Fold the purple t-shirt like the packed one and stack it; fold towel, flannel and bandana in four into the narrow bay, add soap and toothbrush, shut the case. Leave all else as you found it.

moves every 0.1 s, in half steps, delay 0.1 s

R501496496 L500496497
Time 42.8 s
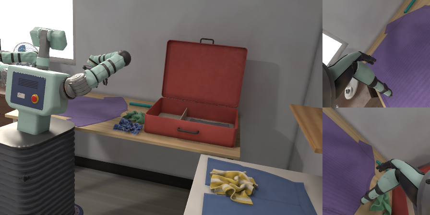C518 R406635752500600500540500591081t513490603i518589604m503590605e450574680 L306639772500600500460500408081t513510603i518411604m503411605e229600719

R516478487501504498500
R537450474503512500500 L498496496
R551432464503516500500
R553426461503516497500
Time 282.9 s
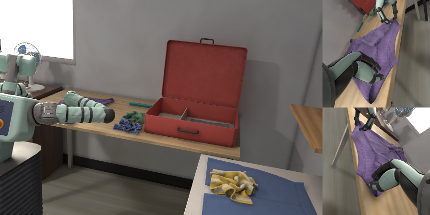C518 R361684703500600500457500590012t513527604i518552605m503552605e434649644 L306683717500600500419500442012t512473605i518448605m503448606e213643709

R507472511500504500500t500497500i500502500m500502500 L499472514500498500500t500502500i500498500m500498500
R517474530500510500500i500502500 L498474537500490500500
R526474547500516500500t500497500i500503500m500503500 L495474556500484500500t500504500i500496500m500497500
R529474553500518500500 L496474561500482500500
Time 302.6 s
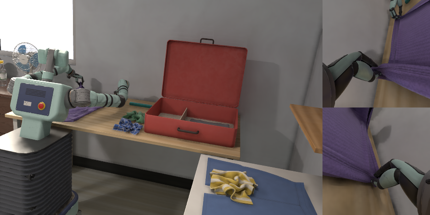C518 R426686845506597524450482584000t513537603i515548605m504548605e438659744 L341667867506597525414518451000t512463602i515451605m503453604e266645796

L523510491
L525518492
L525518492
L523518491
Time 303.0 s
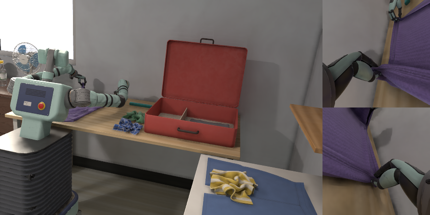C518 R426686845506597524450482584000t513537603i515548605m504548605e438659744 L347669865506597525414518452000t512463602i515451605m503453604e270646796

L523518491
L523518491
L523518491
L522518492
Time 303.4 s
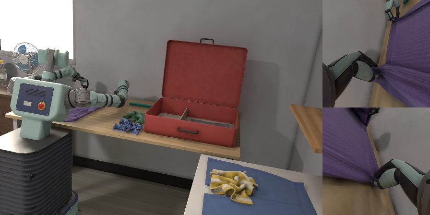C518 R426686845506597524450482584000t513537603i515548605m504548605e438658744 L352674864506597525414518452000t512463602i515451605m503453604e274648796

L519518493
L519518493
L519518493
L519518493
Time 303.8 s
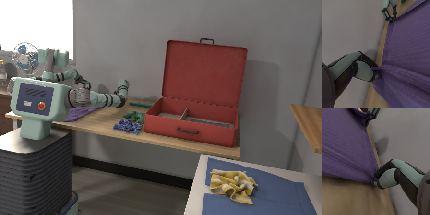C518 R426686845506597524450482584000t513537603i515548605m504548605e438658744 L357679863506597525414518452000t512463602i515451605m503453604e277650796

L519518493
L519518493
L518516494
L509508495
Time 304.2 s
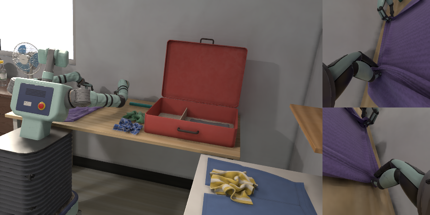C518 R426686845506597524450482584000t513537603i515548605m504548605e438658744 L362684862506597525414518452000t512463602i515451605m503453604e281652795

L501500496
hold
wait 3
Lt504484493i502514495m501505499
Lt502498499i502505498m501500500
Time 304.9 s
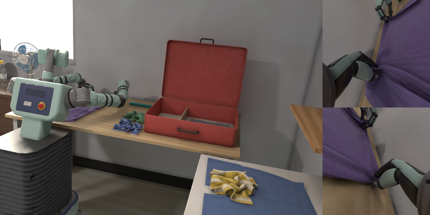C518 R426686845506597524450482584000t513537603i515548605m504548605e438659744 L364685862506597525414518452000t512463602i515451605m503453604e283653795

Lt501508502i502499501m500497502
L500496497t500509502i500498501m500496501
Lt500509502m500496501
Li500498500m500497500
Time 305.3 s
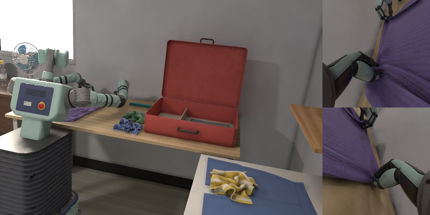C518 R426686845506597524450482584000t513537603i515548605m504548605e438659744 L364685862506597525414518452005t513468604i518450605m503451605e283653795

Lt500504500i500497500m500497500
Lt500502500
hold
Lt500502500i500498500m500498500
Lt500502500i500497500m500498500
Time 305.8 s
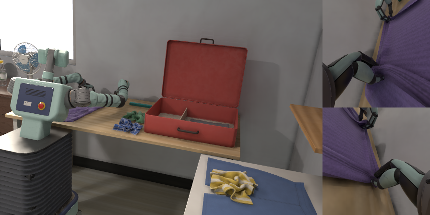C518 R426686845506597524450482584000t513537603i515548605m504548605e438659744 L364685862506597525414518452015t513474605i518447606m503447605e283653795

Lt500502500m500498500
Li500499500
Lt500502500i500499500m500498500
L500496497t500503500i500498500m500497500
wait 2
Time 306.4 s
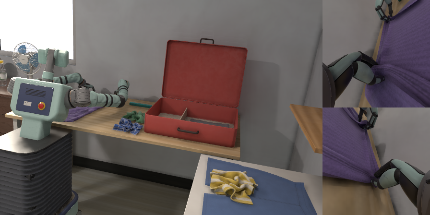C518 R426686845506597524450482584000t513537603i515548605m504548605e438659744 L364685862506597525414518452021t512477605i518444606m503443605e283653795

L498496496
hold
L498496496t500501500i500499500m500499500
L497486495
L497476495t500502500i500498500m500499500
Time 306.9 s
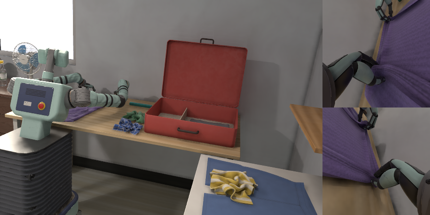C518 R426686845506597524450482584000t513537603i515548605m504548605e438659744 L364685861506597525414518452025t512479605i518442606m503442605e283653795

L495472496
L495472496m500499500
L495472496
L492472494500498500500t501501500i500499500m500499500
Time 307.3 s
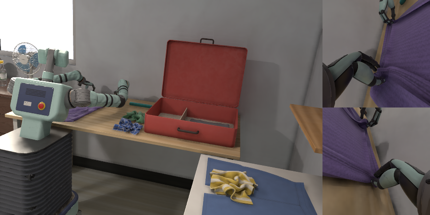C518 R426686845506597524450482584000t513537603i515548605m504548605e438658744 L363680861506597525414518452028t512481605i518441606m503441605e282651795

L472470493494492501500m500499500
L451468493489486501500t500501500i500499500m500499500
L442468491487482500500t500501500
L441468493486482501500t500501500i500499500m500499500
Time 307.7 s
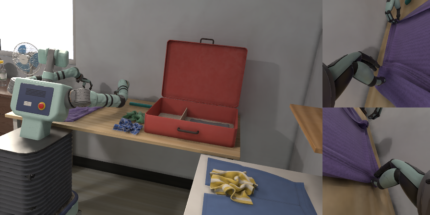C518 R426686845506597524450482584000t513537603i515548605m504548605e438659744 L356674860504598520418515444030t513482605i518440606m503439605e278648796

L441468493486482501500t500501500
L442466491486482501500t500501500m500499500
L442466491486482501500t500501500e470472499
L441468493486484501500t500501500i500499500m500499500
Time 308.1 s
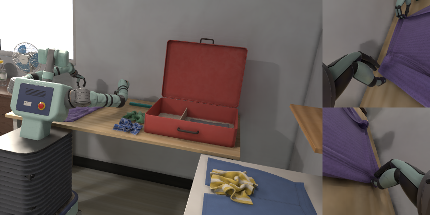C518 R426686845506597524450482584000t513537603i515548605m504548605e438659744 L344667858502599510427508432031t513483605i518439606m503438605e268644796

L441468493486482501500t500501500
L445468494486484501500
L467480496492490501500
L490492497
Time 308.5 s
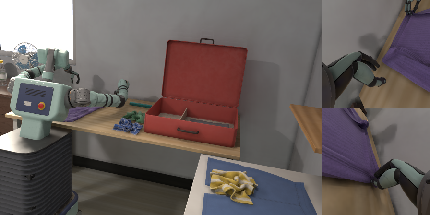C518 R426686845506597524450482584000t513537603i515548605m504548605e438658744 L332661857501600501436501423033t513483605i518438606m503438605e261638795

hold
hold
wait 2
R490488500
R482478500
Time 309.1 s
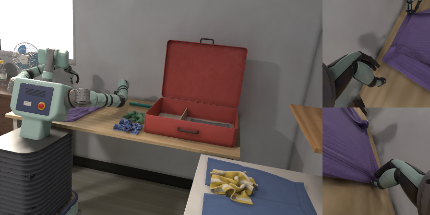C518 R426686845506597524450482584000t513537603i515548605m504548605e438658744 L331661857500600500436501423033t513483605i518438606m503438605e260637795

R477474499
R477474499
R477474502
R477474502
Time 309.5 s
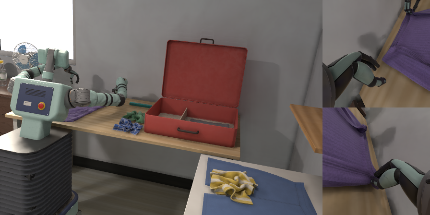C518 R421681846506597524450482584000t513537603i515548605m504547605e437657745 L331661857500600500436501423033t513483605i518438606m503438605e260637795

R477476502
R479476501
R477474499
R476474501
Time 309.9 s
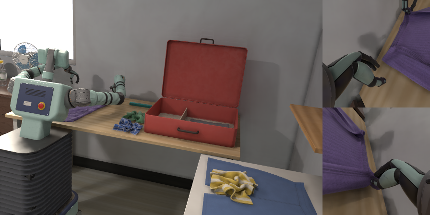C518 R417677847507597524450482584000t513537603i515548605m504547605e436654747 L331661857500600500436500423033t513483605i518438606m503438605e260637795

R475476502
R473478504
R473480504
R475478502
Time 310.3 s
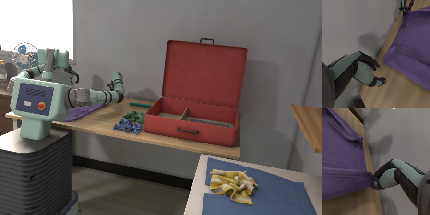C518 R411672848506597524450482584000t513537603i515548605m504547605e434652749 L331661857500600500436501423033t513483605i518438606m503438605e260637795

R472478503
R472480503
R473478504
R475480502
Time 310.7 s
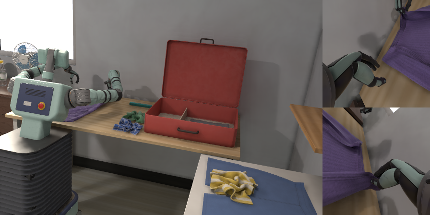C518 R406668849506597524450482584000t513537603i515548605m504547605e431650751 L331661857500600500436501423033t513483605i518438606m503438605e260637795

R475496502
R473510504
R475516505
R475518505
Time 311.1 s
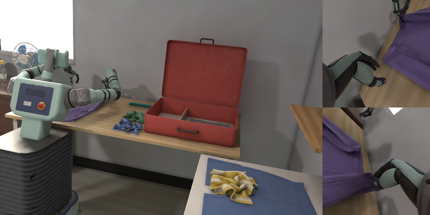C518 R400668851506597524450482584000t513537603i515548605m504547605e428649753 L331661857500600500436501423033t513483605i518438606m503438605e260637795

R475518502
R475518502
R473518504
R476518504
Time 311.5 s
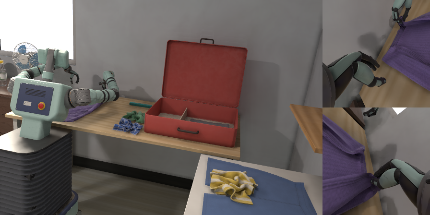C518 R394673853506597524450482584000t513537603i515548605m504547605e425652755 L331661857500600500436501423033t513483605i518438606m503438605e260637795

R478518505
R479518503
R479518503
R479518503
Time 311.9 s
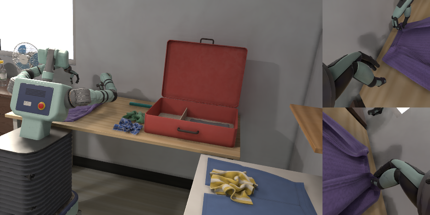C518 R389677854506597524450482584000t513537603i515548605m504547605e422654756 L331661857500600500436501423033t513483605i518438606m503438605e260637795

R480518502
R480518502
R479518503
R480516502
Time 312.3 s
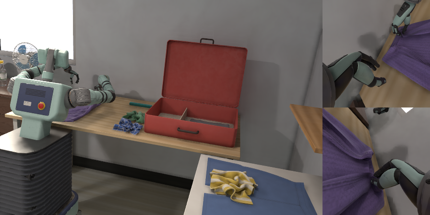C518 R385682856506597524450482584000t513537603i515548605m504547605e419656757 L331661857500600500436501423033t513483605i518438606m503438605e260637795

R487508500
R497500497
hold
hold
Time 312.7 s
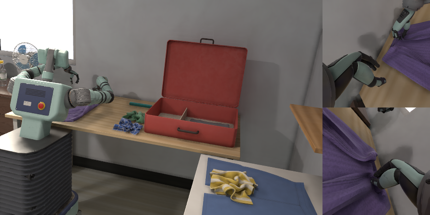C518 R382685856506597524450482584000t513537603i515548605m504547605e416657758 L331661857500600500436501423033t513483605i518438606m503438605e260637795

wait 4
R499494494
hold
hold
hold
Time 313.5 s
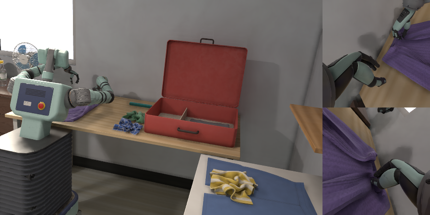C518 R382685856506597524450482584000t513537603i515548605m504547605e417657758 L331661857500600500436501423033t513483605i518438606m503438605e260637795

Rt503521489i502483493
R500498497t502511495i502490496m500496498
Rt501496501i503499500m500502500
R500496497t501492502i503503501m500503501
Rt499491502i502503501m500504501
Rt499492501
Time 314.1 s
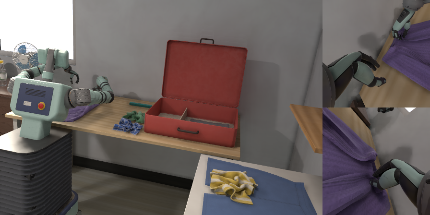C518 R382685856506597524450482584005t513532604i517549605m503549605e417657758 L331661857500600500436501423033t513483605i518438606m503438605e260637795

Rt500497500i501501500m500501500
hold
R500496497t500499500i500502500m500502500
hold
R498496496i500502500
hold
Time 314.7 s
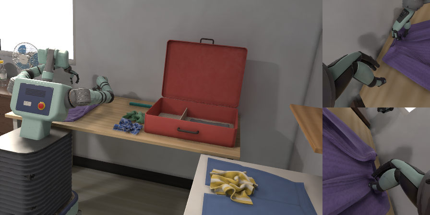C518 R382685856506597524450482584014t513526605i518552606m503553606e416657758 L331661857500600500436501423033t513483605i518438606m503438605e260637795

R500496497t500497500i500503500m500503500
hold
hold
R500498497
Rt500497500i500503500m500502500
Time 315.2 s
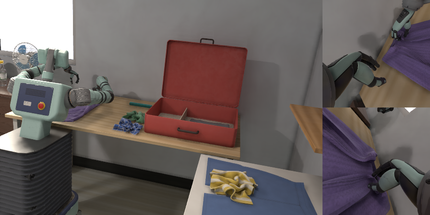C518 R382685857506597524450482584019t512524605i518555606m503556606e416657758 L331661857500600500436501423033t513483605i518438606m503438605e260637795

R498496496
hold
R500496497
hold
hold
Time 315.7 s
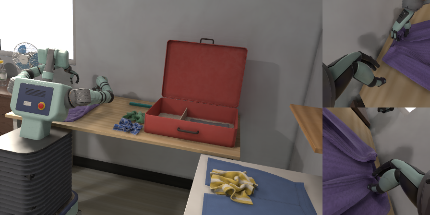C518 R382685857506597524450482584024t512521605i518558606m503558606e416657758 L331661857500600500436501423033t513483605i518438606m503438605e260637795

R501490496t500499500i500501500m500501500
R499482494
R501476493t500498500m500502500
R501472493
R501472493i500501500
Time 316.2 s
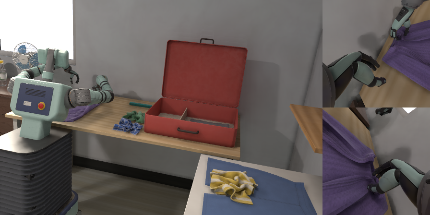C518 R382682856506597525450482584026t512520605i518559606m503559606e417655758 L331661857500600500436501423033t513483605i518438606m503438605e260637795

R502474494
R501472480497496500500t501499500i500501500m500501500 L496496486500506500500
R498468452492490501500e530488489 L491494467500518500500
R496468432489488501500t500498500i500501500 L490490453500526500500
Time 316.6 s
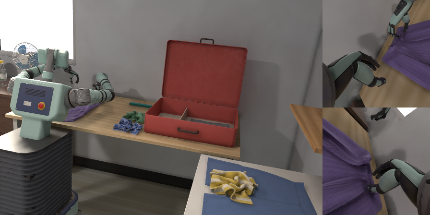C518 R382677854506597524449483584028t512519605i518560606m503560606e418653758 L331661856500600500435501424033t513483605i518438606m503438605e259638795

R497468425486486501500t500499500 L488490449499526502500
R497466425485486503500t500499500i500501500m500501500 L488492449499526502500
R499466426485486503500 L490492450500528500500
R497468428485486503500t500499500i500501500 L488492451500528500500
